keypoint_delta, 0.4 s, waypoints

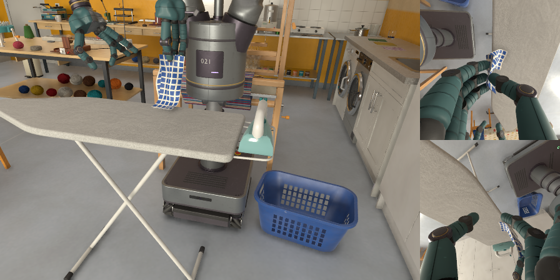R -487 295 1320, 31 93 -21, 68 -6 73, 60, tips 0 -46 232, 37 164 207, 0 43 235, -37 164 207. L -162 245 1256, -2 100 -9, -23 -9 -97, 0, tips 0 11 229, 37 -13 234, 0 -18 233, -37 -13 235. Camera 1340, 1 46 89, 100 -3 0

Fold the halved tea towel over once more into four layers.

R500500500500500500500500500t500500500i500500500m500500500r500500500 L496457485506502522505498522t500489494i500500500m500514494r500500500
